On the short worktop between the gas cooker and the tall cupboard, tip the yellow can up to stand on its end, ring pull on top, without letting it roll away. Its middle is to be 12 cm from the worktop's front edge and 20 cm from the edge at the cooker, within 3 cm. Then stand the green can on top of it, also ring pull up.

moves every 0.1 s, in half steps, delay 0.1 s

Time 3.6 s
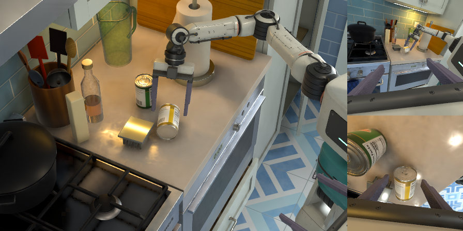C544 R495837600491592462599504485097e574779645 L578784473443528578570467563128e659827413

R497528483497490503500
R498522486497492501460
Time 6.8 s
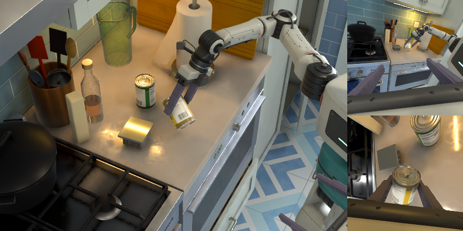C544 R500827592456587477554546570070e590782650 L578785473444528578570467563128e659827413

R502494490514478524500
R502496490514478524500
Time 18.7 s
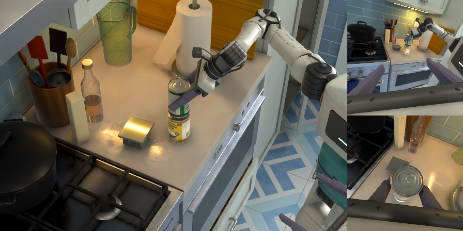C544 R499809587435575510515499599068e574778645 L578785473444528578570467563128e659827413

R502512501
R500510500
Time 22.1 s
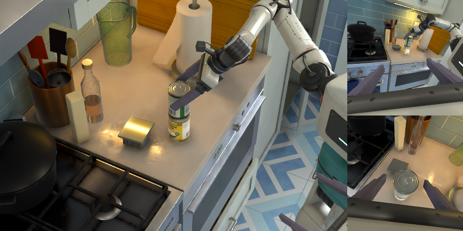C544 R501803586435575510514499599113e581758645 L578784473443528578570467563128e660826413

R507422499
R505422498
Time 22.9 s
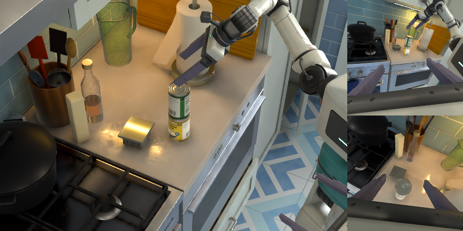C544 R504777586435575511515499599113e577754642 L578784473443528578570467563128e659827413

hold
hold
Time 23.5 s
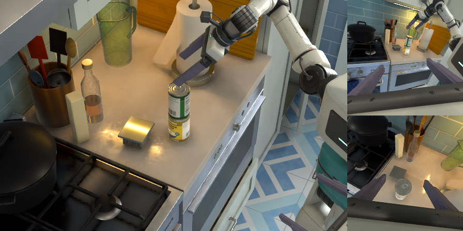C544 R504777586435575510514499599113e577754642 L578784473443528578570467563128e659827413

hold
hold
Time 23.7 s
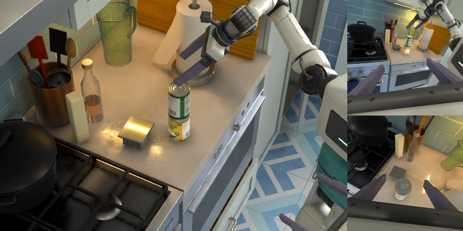C544 R504777586435575510514499599113e577754642 L578784473443528578570467563128e659827413

done
